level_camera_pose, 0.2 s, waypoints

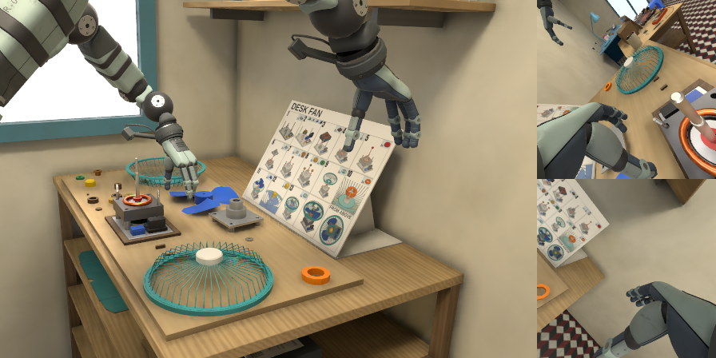R 159 157 703, 0 100 0, 86 0 52, 81, tips 13 -10 103, 18 89 104, 3 90 105, -11 90 102. L -190 375 1097, -1 100 0, -72 -1 70, 66, tips 14 3 104, 17 -85 105, 4 -65 103, -8 -34 55. Base. Camera 469, 1 30 96, 100 -4 0
R540539426500600500586500552081t500500500i500500500m500500500r500500500 L453594524499600500428499570066t500500500i500500500m500500500r500500500 B500500500

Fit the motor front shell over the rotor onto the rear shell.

L453594524499600500428500569081t499508499i503495499m501475502
